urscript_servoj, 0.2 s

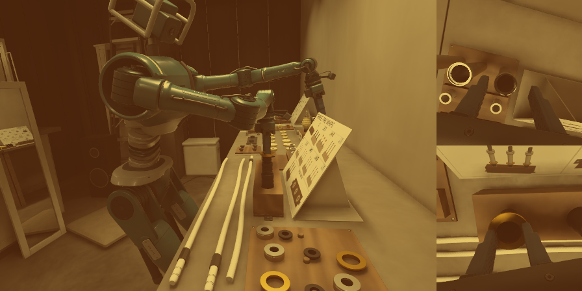R joints 72 -10 -81 73 -111 95 70, 407 138 126, 0 1 -100, 19 -98 -1, 36. L joints 93 37 -85 58 -97 83 21, 649 307 252, 26 0 -96, 0 -100 0, 56. Torso joints 414. Base. Camera 394 -874 388, -18 96 -23, 98 16 -7
servoj([1.2585, -0.1763, -1.4187, 1.2682, -1.9292, 1.6623, 1.2156]) # right
rq_move(171) # right
servoj([1.6235, 0.6385, -1.4874, 1.0119, -1.6917, 1.4427, 0.3745]) # left
rq_move(125) # left
set_torso([0.414])
set_base([0.000, 0.000, 0.0000])

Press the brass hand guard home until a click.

servoj([1.2709, -0.1689, -1.4085, 1.2840, -1.9187, 1.6776, 1.2211]) # right
rq_move(88) # right
servoj([1.6236, 0.6387, -1.4876, 1.0135, -1.6920, 1.4426, 0.3758]) # left
